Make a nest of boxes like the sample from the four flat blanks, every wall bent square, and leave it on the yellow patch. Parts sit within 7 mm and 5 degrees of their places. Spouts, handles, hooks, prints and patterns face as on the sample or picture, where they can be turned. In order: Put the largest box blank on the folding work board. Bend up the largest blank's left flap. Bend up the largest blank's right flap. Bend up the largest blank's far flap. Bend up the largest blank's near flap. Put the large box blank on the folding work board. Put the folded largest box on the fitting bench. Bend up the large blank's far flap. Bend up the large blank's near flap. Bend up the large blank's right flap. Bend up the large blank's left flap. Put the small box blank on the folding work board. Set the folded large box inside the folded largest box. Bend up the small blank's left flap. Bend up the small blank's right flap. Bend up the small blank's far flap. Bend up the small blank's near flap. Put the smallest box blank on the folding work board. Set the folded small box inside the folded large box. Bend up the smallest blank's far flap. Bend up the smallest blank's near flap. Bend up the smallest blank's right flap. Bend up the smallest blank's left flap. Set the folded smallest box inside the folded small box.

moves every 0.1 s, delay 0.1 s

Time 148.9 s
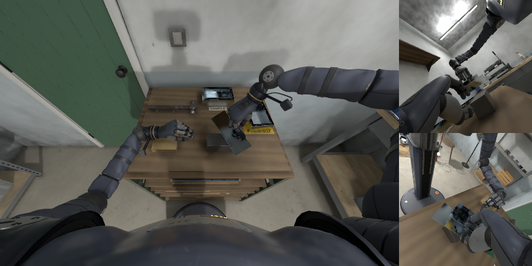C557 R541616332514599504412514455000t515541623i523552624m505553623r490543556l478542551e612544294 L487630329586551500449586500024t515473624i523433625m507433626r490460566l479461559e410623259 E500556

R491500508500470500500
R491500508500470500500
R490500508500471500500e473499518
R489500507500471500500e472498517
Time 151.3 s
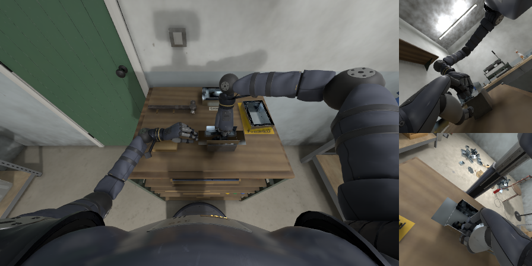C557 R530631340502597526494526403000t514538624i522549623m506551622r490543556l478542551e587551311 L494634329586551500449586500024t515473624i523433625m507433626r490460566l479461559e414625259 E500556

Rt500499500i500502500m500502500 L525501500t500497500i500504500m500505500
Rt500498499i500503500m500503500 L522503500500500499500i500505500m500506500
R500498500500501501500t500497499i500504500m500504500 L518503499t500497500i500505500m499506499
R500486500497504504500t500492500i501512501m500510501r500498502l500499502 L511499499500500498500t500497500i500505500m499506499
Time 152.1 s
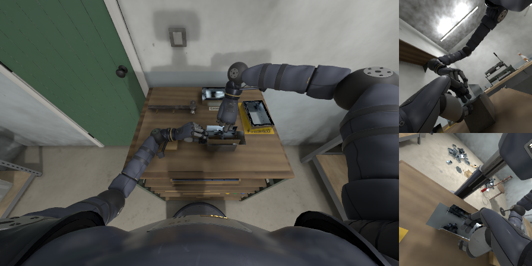C557 R530620340493599515479514403022t514527624i523564625m506564625r490541561l478541554e591550309 L506632329589546499454589501009t516467624i523443626m506444625r490460566l479461559e423627261 E500556

R513486497485517515500t501502500m500501500r500499505l501499505 Li500506500m500505500
R517495495485518516500t501507499i500498499m500497499r500499503l500499502 Lt500494499i500502499m500501499
R520502494485519516500t500502501i500499500m500498500r500500503l500500501 Lt502481494i498506496m499505496r500499498l500500498
R522506494485519516500t500505499i499496499m500497499r500500501 Lt504468487i497512493m499511492r500500497
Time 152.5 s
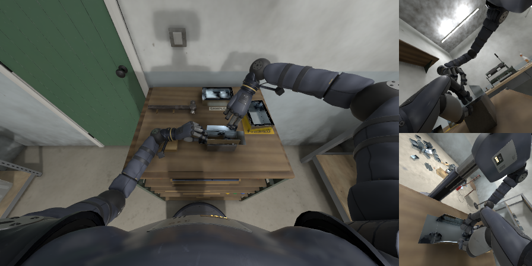C557 R536614337473596499454486412018t515531624i524564625m506564625r490540565l479539559e602554303 L506632329589545499455589501004t515468624i523448625m506448625r490460566l479461559e423627261 E500556

R522508493485518517500t500498500i500501500m500501500 L500500499500500501500t505465482i496518490m499517489l501500497
R522509492485518517500t500498500i500501500 L500505499500500509500t504468483i496517491r500500497
R522510492485518516500m500501501 L501510500500500518500t504467483i496518491m497519488r500500497l501499498
R522510492485518516500e518516477 L501508501500500525500l500500498
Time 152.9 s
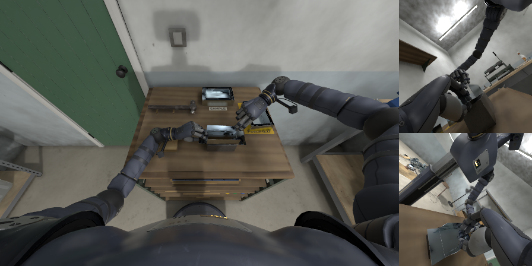C557 R544617334448585489440455434019t515530624i524565625m506564625r490540566l478539559e612563293 L506633329586551499449586501000t515463622i522449624m505447624r490460562l479461556e422627261 E500556

R522510492485518516500 L502504501500500529500i497517491r500500497l500500498e470482520
R522510492485519516500 L502503500500500533500
R521511492484519517500 L502503499500500536500m498519490r500499497l500499498
R518517493484518517500 L503503499500500537500
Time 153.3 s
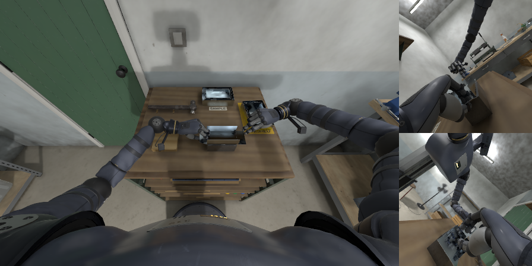C557 R553621330426567490440428465020t515529624i524565625m506564625r490540566l478539559e620570283 L506633329560580499420560502000t515463623i522449624m507448623r490460559l479460554e412620270 E500556

R512523494485517516500 L503504500500499537500
R503530496487516514500 L503504501500499537500t504466482m499515492r500499498l500499498
R495532499489514511500 L503505501500499538500i498515493
R487522500494508507500 L503505501500500537500
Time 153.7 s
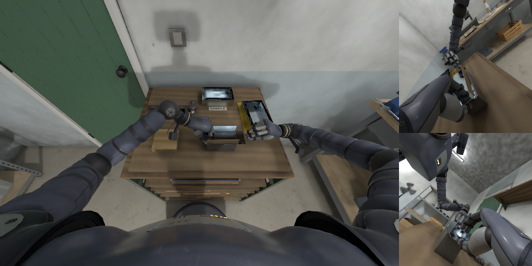C557 R556631328411546499454411495020t515529624i524565625m506564625r490540566l478539559e621580275 L507632329514599500401514502000t515464623i521451623m505450623r490459557l478459552e412608287 E500556

R481509501 L502504502501500534500t504464481r500498499
R478501501 L501504502501499529500
R479500501500500500500 L501503501501499523500
R487500500 L499503501501500515500
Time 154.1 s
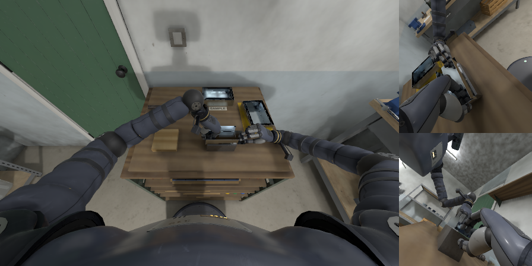C557 R548634328409542501458409500020t515529624i524565625m506564625r490540566l478539559e618586275 L508632328473596500404473501000t514465623i520453622m505451623r490457556l478458551e426598301 E500556

R495500500
hold
hold
L496498501500500490500
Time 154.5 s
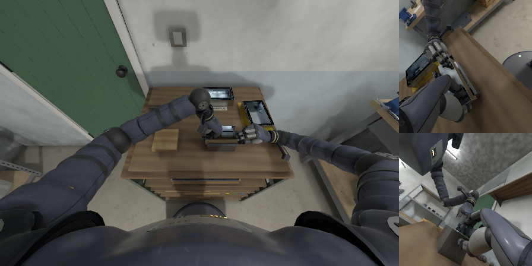C557 R546634328409542501458409500020t515529624i524565625m506564625r490540566l478539559e618587275 L508632329466594500406466502000t514465623i520453622m505451622r490457556l478458551e430596304 E500556

R499500500t500504500i500497500m500496500 L495494500500500479500
R497500500i500496500m500495500 L498496498t504463480i500511495m500512493
R495499500500499500500t500504500i500496500m500495500 L503499498501500500500t502473488i500510495m500509495
Rt500504500i500496500m500495500 L506500499t500490497i500504498m500503498
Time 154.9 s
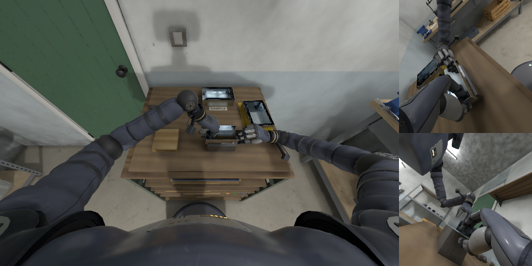C557 R546634328409542501458409500013t515533624i524562625m506560625r490540566l478539559e619587275 L508630328484599500401484502000t514463623i520451623m505451623r490457556l478458551e423600299 E500556

Ri500496500m500495500 Lt500501500i500500499m500499500
Rt500504500i500495500m500494500 L501501500t501502500i500498500m500498500
Rt500499500i500495500m500499499 Lt500503500i500497500m500497500
Ri500495500m500500499 Lt500504499i499496500m500496499
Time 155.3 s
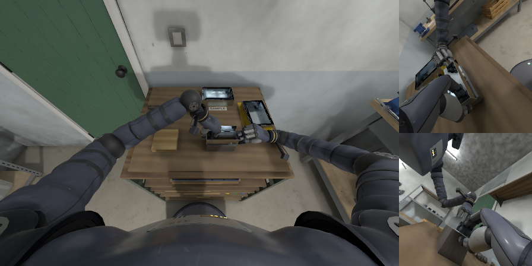C557 R545634328409542500458409500006t515536624i524557625m507556626r490540566l478539559e617587275 L509631328482598501402482502002t514466624i520450623m505450623r490457556l478458551e424599300 E500556

Rt500507498i499497499m499495498 Lt501508500i501489501m501488501r500502504l500501504
Rt502524491i498491496m499487495r500500498l501500498 Lt501505500i502488502m501487502l500501503
Rt505536482i496484492m498481490r500500497 Lt501503501i503490502r500502507l501502506
Rt505537479i496481490m498479487r500500497l501500497 Li502493502m501495502r500500504l501500503
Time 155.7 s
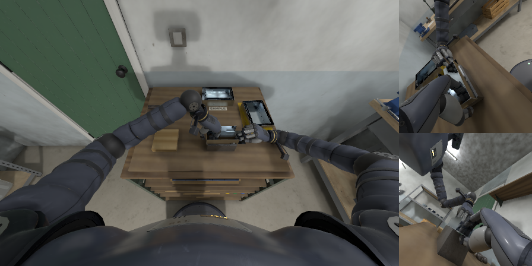C557 R545634328409542501458409500001t515539623i524554625m506555626r490540565l479539558e617587275 L509631328482598501402482502019t515473624i521440624m505437624r490459559l478460554e424599300 E500556

Rt505535481m497478487r500500497 Li502493502r500500504l500500503
R500501500r500500497l500500498 Li503493502m501498501l500500502
Rt505534481i498483492r500500497l500500498 Li503493501r500500502
Li503493501m500498500r500500502
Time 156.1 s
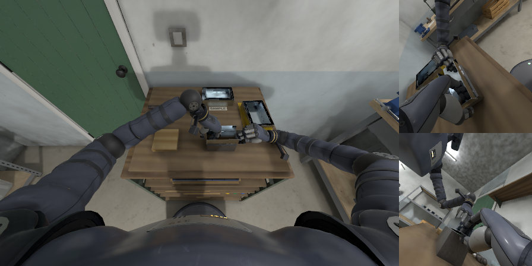C557 R545634328408540501460408500000t515540623i521553624m507555626r490540561l479540555e617587276 L509630328482598501402482502022t515473624i523437625m506435625r490459564l478460558e425599300 E500556

Rt504534481i497484492m497478486r500501497l500501498 L500500500i502492501l501500501
L499489499499500496500r500501501
Rt503535480i492486493m497479487r500501497l500501498 L498476499499500490500l500501501
L495468500500500485500i499502500
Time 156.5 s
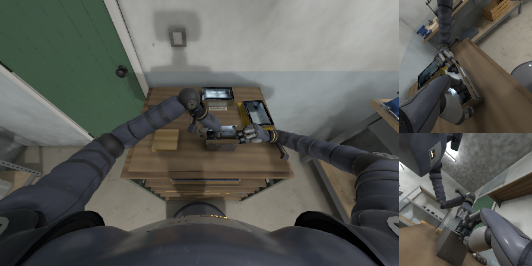C557 R545633328408540501460408500000t516539623i529552624m507554625r490541558l478541553e617587275 L509627328486599500401486502027t515473624i525429626m506433625r490460566l479460559e424599300 E500556

R500502499500500495500 L491467501500500483500i498504500
R499501500500500487500i492485492r500501499l500501499 L482473501500500480500m500501500
R498502500500500477500 L472481501500500478500t500505500i499497499m500495500
R498501500500500472500 L459488501499500480500t500510500i500491499m500490500
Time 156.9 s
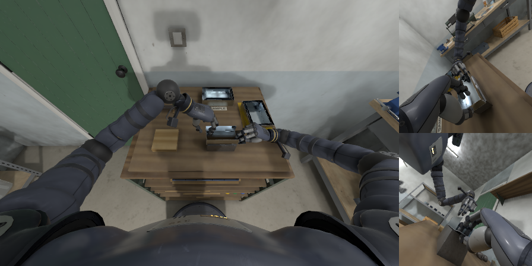C557 R545634328413549500451413501000t516539623i528552624m507554625r490542556l478541551e618585275 L504614328513599500401513502025t515473624i524433626m506433625r490460566l478461560e414600295 E500556

R498502499500500470500t504536480r499501499e516464497 L450492501499500483500i500491500
R498502499500500468500 L448495502500500484500
R498503499500499465500 L454497503500499484500
R497503499500500463500 L470503503499499483500
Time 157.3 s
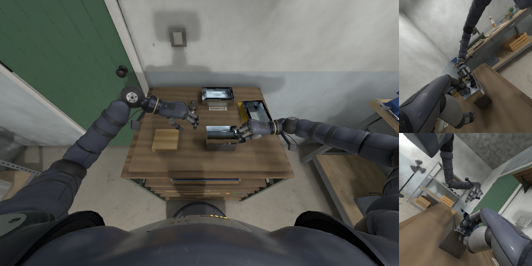C557 R545633329439579500421439501000t516538623i528552624m506555624r490542556l478542551e625571274 L485610329539592500408539502044t515483624i523423625m506423625r490460566l478461560e397604280 E500556

R497504499500500463500 L487507502499500483500
R497504499500500464500t505536479i492485492m498483491r500501500 L498506501499500490500
R498505500500500464500 L501503502
R498505500500500465500e473460534 L501501502500500500500
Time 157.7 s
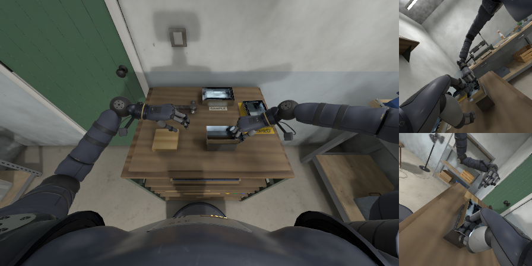C557 R544632329484599499401484500000t516538624i523550622m506552622r490543556l478542551e625555280 L480611329556583500417556500045t515483624i523423626m506423625r490460566l478461560e393608270 E500556

R498504500500500467500t505537479i499489496m498484492e471471532
R499504500500501472500i501491497e472480528
R500503501501501478500e473482524
R501503500500500486500m498486493
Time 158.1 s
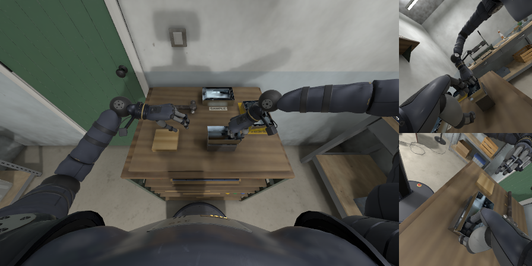C557 R543632328524597500403524501000t516537624i522548622m507550622r490543556l478542551e614542292 L480612329556583500417556500045t515483624i523423626m506423625r490460566l478461560e393608269 E500556

hold
L501500500
hold
Rt503539478
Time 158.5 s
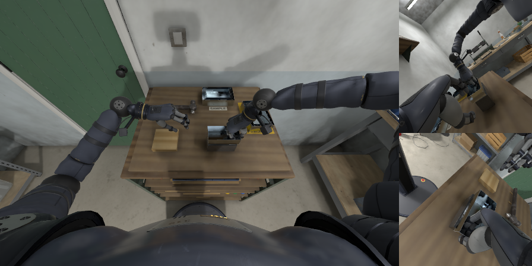C557 R543632329530595500405530500000t517537624i523548622m506550622r490543556l478542551e610539295 L480611329556583500417556500045t515483624i523423626m506423625r490460566l478461560e393608269 E500556

hold
R502502500500500499500t501521492i499496499m499493497
R503500500500500504500t501500500i500499500m500499500
R502499500500500505500t500499500i500502500m500502500
R502499500t500498500i500503500m501504500
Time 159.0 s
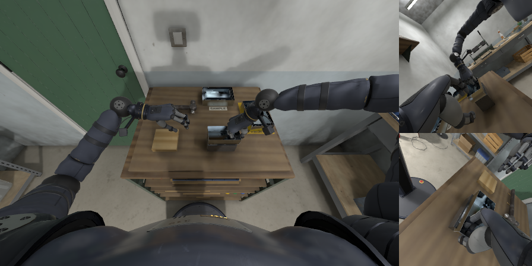C557 R543631328526597500403526501000t517535624i523549622m506550623r490543556l478542551e612540294 L480612329556583500417556500045t515483624i523423626m506423625r490460566l478461560e393608269 E500556

R500498500t500498499i500504500m500505500
Rt500495500i501508501m500508501r500499502l500499501
R499492500499495500500t499496500i501509502m500508502r500500504l500500503
R501481500498487502500t499498500i500508502m500506502r500499505l500499504
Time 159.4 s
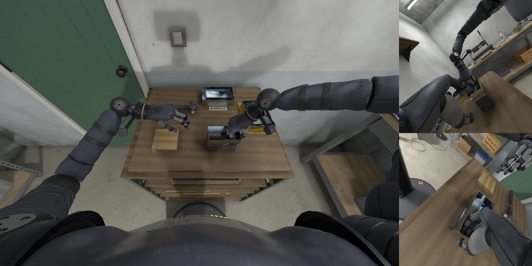C557 R543631328525597500403525500010t517531624i524556623m506558623r490543557l478541552e613541293 L480612329556583500417556500045t515483624i523423626m506423625r490460566l478461560e393608269 E500556

R501472500497480503500t499500500i500505502m500504501r501497505
R499469498497476503500t499500500i500503501m500502501r500497504l501497504
R496473497496473503500r500498503l501498503
R492481497496472503500r500500502l501499503
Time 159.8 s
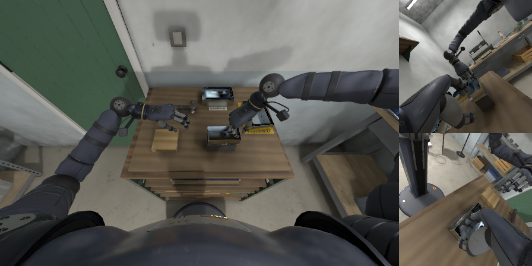C557 R543619328520598504407521469017t516530624i524562625m506563625r490540563l478539557e613540292 L480611329556583500417556500045t515483624i523423626m506423625r490460566l478461560e393608269 E500556

R490490497496472503500r500500502
R489497496496472504500l500500502
R488501495496472504500r500501501l500500501
R488503494496472503500
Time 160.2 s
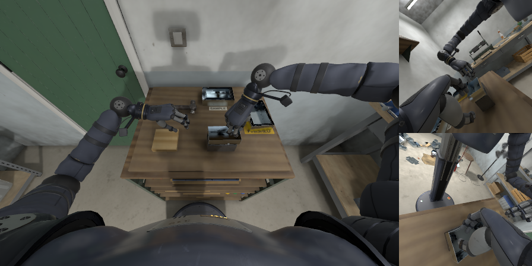C557 R539615327514599505424514436018t515530624i524563625m506563625r490540565l479539559e608541297 L480612329556583500417556500045t515483624i523423626m506423625r490460566l478461560e393608269 E500556

R487504494497472503500
R486505494497473503500
R486505495496473503500
R487505495496472503500e474505515
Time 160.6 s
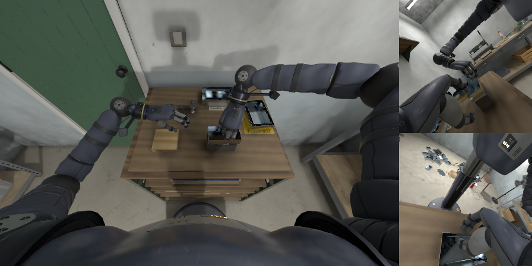C557 R532617324506600504461506408018t515530624i524563625m506563625r490540566l478539559e599544304 L480612329556583500417556500045t515483624i523423626m506423625r490460566l478461560e393608269 E500556

R488504495497474504500e477502512
R489504496497477503500
R492503497498484502500
R497501498499493501500
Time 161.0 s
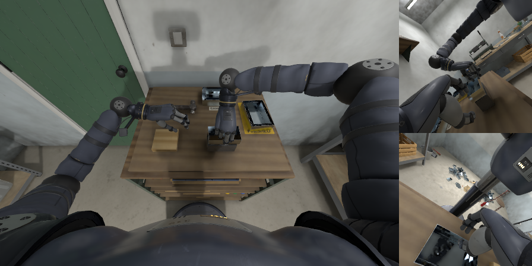C557 R527619322500600500497500400018t515530624i524563625m506563625r490540566l478539559e589546310 L480612329556583500417556500045t515483624i523423626m506423625r490460566l478461560e393608269 E500556

hold
R501500500
hold
R500504500t500502500m500499500
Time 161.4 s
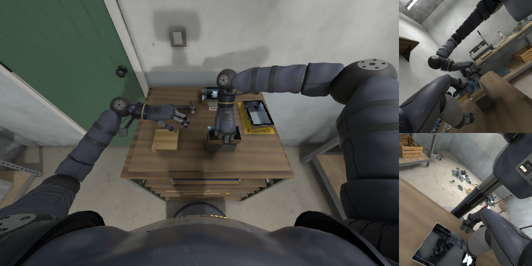C557 R527619322500600500500500400018t515530624i524563625m506563625r490540566l478539559e587547311 L480612329556583500417556500045t515483624i523423626m506423625r490460566l478461560e393608269 E500556

R500511500t500507498i499497499m500496498r500500499l500500499
R501516500500499500500t500504500i500496500m500495500r500500501l501500500
R502517499r500500501
R502513499t500501501i500498501m500497501l500500501
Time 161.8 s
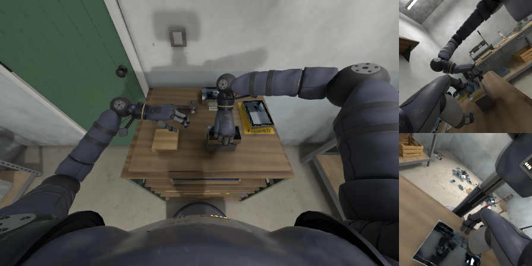C557 R527624322500600499501499400010t515535623i524560625m506559625r490540566l479539559e587549311 L480612329556583500417556500045t515483624i523423626m506423625r490460566l478461560e393608269 E500556

Rt500502500i500496500m500495500
Rt500503500i500495500m500495500
R499500500t500504500i500495500m500495500
Ri500495500m500496500
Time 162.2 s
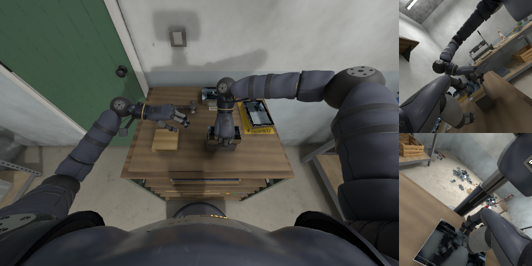C557 R527626322500600500501500400003t515537624i524555625m506554626r490540566l478539560e586551311 L480612329556583500417556500045t515483624i523423626m506423625r490460566l478461560e393608269 E500556

R500500500t500501500m500499499
R500495500t501510497i499496498m500494497r500500498l501500498
R501488501500501500500t502521491i497492496m499490494r500500497l501500497
R504481506500505500500t503528486i497489494m499487492
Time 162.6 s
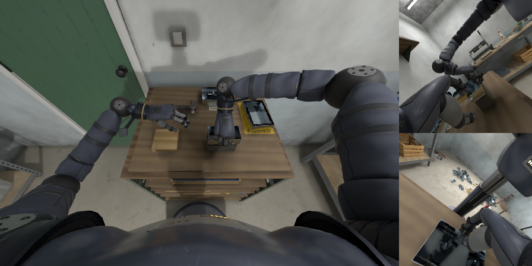C557 R527625322500600500501500400000t515538624i524552625m507552625r490540565l479539559e586550311 L480612329556583500417556500045t515483624i523423626m506423625r490460566l478461560e393608269 E500556

R509478512500511500500t503526487r500500497l501500497
R515480521500517500500t503526488i497487494m499487493r500500497
R521487529500523500500r500500497l501500497
R524494533500527500500r500500497
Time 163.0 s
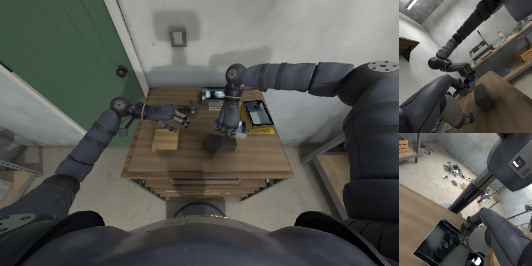C557 R532617329500600500481499402000t515539623i523553625m504551624r490540562l480539555e591547309 L480612329556583500417556500045t515483624i523423626m506423625r490460566l478461560e393608269 E500556

R524498534500529500500m503489494l500500498
R523500534500528499500t502527488i498486494m503490495r500501497l500501498
R523500533501528499500
R524500533501528500500
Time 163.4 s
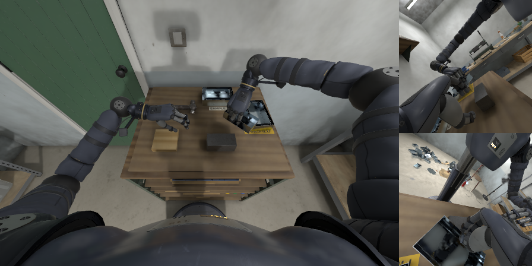C557 R542616343500600499442499418000t516539624i524553625m502550624r491541558l479540553e597548306 L480612329556583500417556500045t515483624i523423626m506423625r490460566l478461560e393608269 E500556

R524500534501528500500r499501498l500501499
R524501534500528500500
R523502534500529500500t501527487m503488493r499501499
R523504534501528499500r500502499l500501499
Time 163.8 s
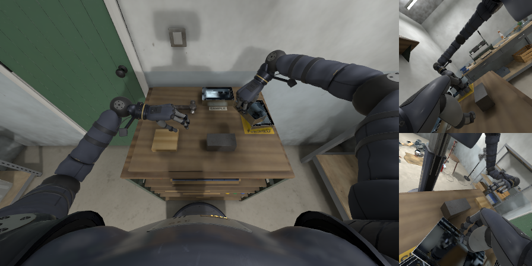C557 R553616358500600499413499450000t516539624i525552625m502550625r490542556l479541551e600550304 L480612329556583500417556500045t515483624i523423626m506423625r490460566l478461560e393608269 E500556

R523505534501528499500e500502499
R522505531501526500500m499490495
R519505526501522500500
R512504518500515500500
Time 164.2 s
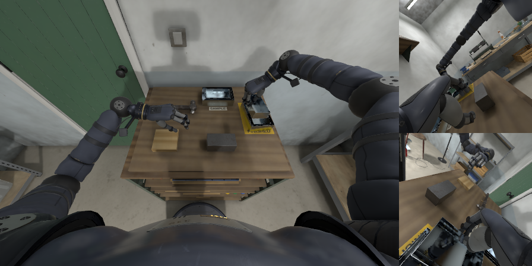C557 R563619372500600500401500488000t517539624i525552625m508551625r490543556l478542551e600552304 L480612329556583500417556500045t515483624i523423626m506423625r490460566l478461560e393608269 E500556

R505501508500507500500
hold
R500499499501500499500
hold
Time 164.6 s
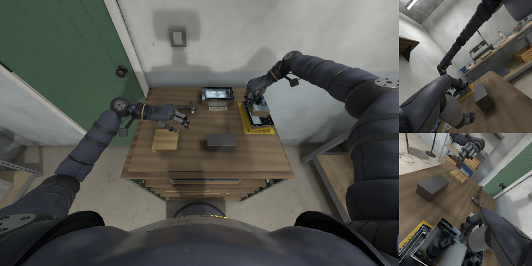C557 R565619375499600499400499498000t517539624i525552625m508551625r490543556l478542551e599554304 L480612329556583500417556500045t515483624i523423626m506423625r490460566l478461560e393608269 E500556

hold
R502504499501498496500
R503509498502497493500
R504512497503496491500
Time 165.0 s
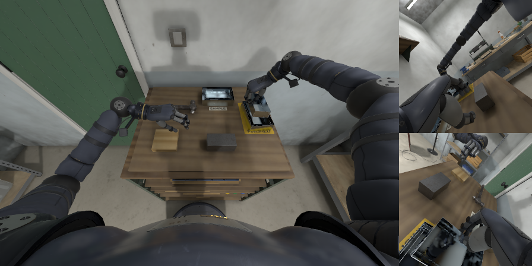C557 R566621375504600501400504497000t517539624i525552625m508551625r490543556l478542551e599553304 L480612329556583500417556500045t515483624i523423626m506423625r490460566l478461560e393608269 E500556

R506512496503496490500
R506513495503496489500
R505513496503496490500
R503511498502497493500
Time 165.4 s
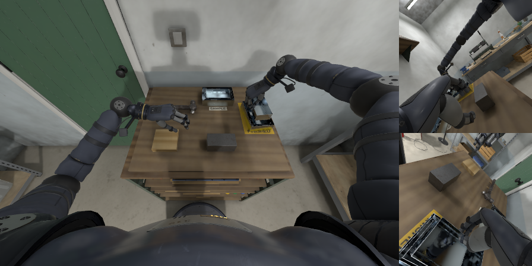C557 R569626374518598506402519491000t517539624i525552625m508551625r490543556l478542551e600552304 L480612329556583500417556500045t515483624i523423626m506423625r490460566l478461560e393608269 E500556

R501510499
R500509499
R499507499501500499500
R498505499
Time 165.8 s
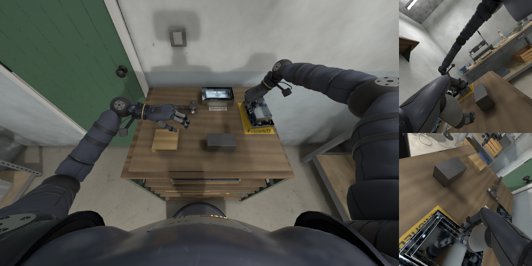C557 R570631373522597507403523490000t517539624i525552625m508551625r490543556l478542551e600552304 L480612329556583500417556500045t515483624i523423626m506423625r490460566l478461560e393608269 E500556

R498503499500500500500
hold
R499500500
hold
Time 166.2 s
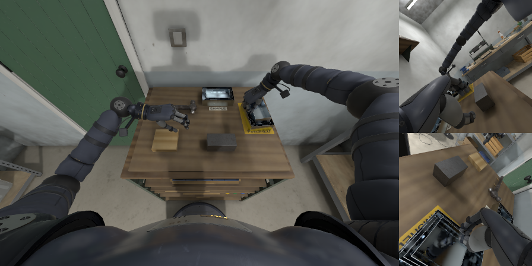C557 R569632373523597508403524490000t517539624i525552625m508551625r490543556l478542551e599553304 L480612329556583500417556500045t515483624i523423626m506423625r490460566l478461560e393608269 E500556

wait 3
R500499499
hold
R500499499
hold
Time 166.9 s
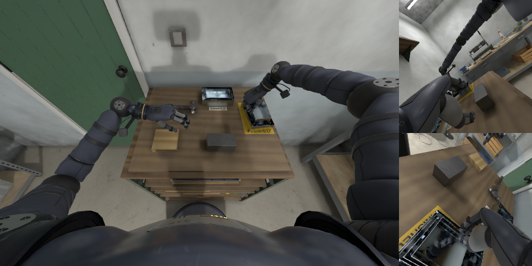C557 R569632373523597508403523490000t517539624i525552625m508551625r490543556l478542551e600553304 L480612329556583500417556500045t515483624i523423626m506423625r490460566l478461560e393608269 E500556

hold
R501501500500499505500
R503502500500499509500
R505504500500500511500
R505504500499500511500
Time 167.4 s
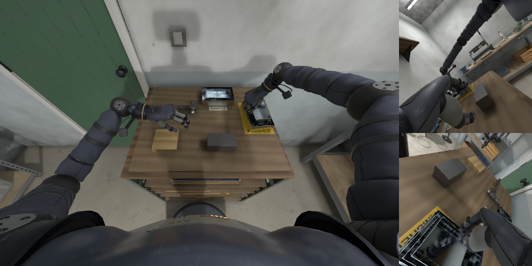C557 R569632373516598508402517489000t517539624i525552625m508551625r490543556l478542551e601555303 L480612329556583500417556500045t515483624i523423626m506423625r490460566l478461560e393608269 E500556

R505504500499500510500t500528486i495488495
R503503500500500508500
R502502500
R500501500500500501500
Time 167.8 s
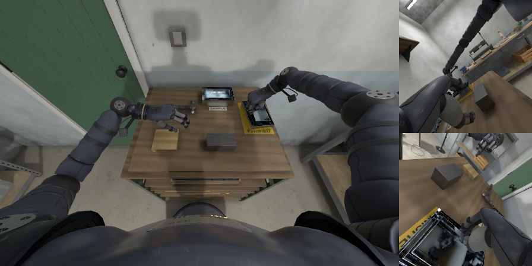C557 R570634373501600507401502489000t516539624i523552625m508551625r490543556l478542551e601561302 L480612329556583500417556500045t515483624i523423626m506423625r490460566l478461560e393608269 E500556

R500501500
hold
hold
R500501500500498500500
